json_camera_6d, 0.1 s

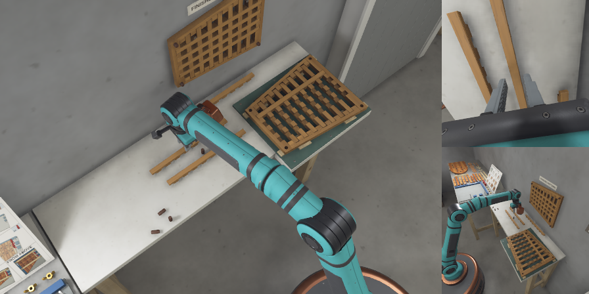R -127 -11 1545, 1 46 89, -63 -69 36, 30. Camera 1419, -1 -46 -89
{"arm": {"position": [-0.127, -0.011, 1.545], "rotation": [-0.778, 0.563, -0.280, -0.629, -0.688, 0.363], "gripper": 0.030}}

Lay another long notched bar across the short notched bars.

{"arm": {"position": [-0.127, 0.001, 1.568], "rotation": [-0.778, 0.563, -0.280, -0.628, -0.688, 0.363], "gripper": 0.030}}
